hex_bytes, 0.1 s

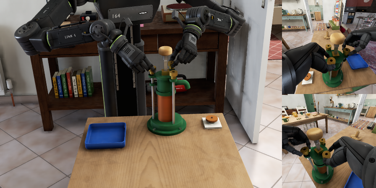R 15 429 1094, 58 77 27, 42 0 -91, 10, tips 13 23 104, 13 55 105, 6 37 57, -8 33 51, -18 33 47. L 89 427 1135, -63 77 -13, -20 0 98, 11, tips 13 -23 104, 13 -55 105, 5 -37 56, -8 -33 51, -17 -33 46. Base. Camera 649, -2 43 90, 100 4 0

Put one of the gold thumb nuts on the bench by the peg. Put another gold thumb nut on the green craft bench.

80080080088F7FA75BFFF8008008008008008008008008008008008008008008008098057FC88F7F4747FFF8008008008008008008017FF7ED800800800800800800800800800
